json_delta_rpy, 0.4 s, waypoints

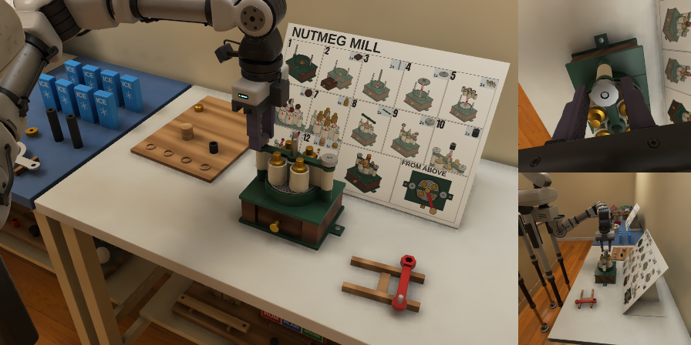R 599 -294 157, 0 0 -100, 98 -18 0, 35. Base. Camera -114 -543 645, 75 27 -60, 33 -95 -1

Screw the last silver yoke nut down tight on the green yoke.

{"arm": {"position": {"x": -0.4, "y": 0.0, "z": 0.6}, "rotation": {"roll": -0.3, "pitch": -0.2, "yaw": 49.9}}}
